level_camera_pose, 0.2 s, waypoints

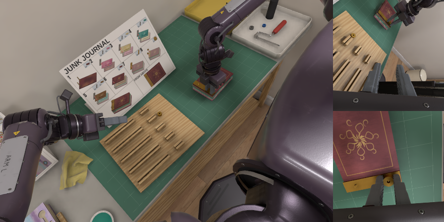R 79 774 559, 0 100 -1, 64 0 -77, 17. L -217 582 330, 73 57 39, 68 -67 -29, 26. Base. Camera 831, -11 85 51, 99 13 0
R520693390500600499564500423017 L446645332573557539568433471026 B500500500

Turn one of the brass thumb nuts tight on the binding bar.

R520694390499600500563500422000
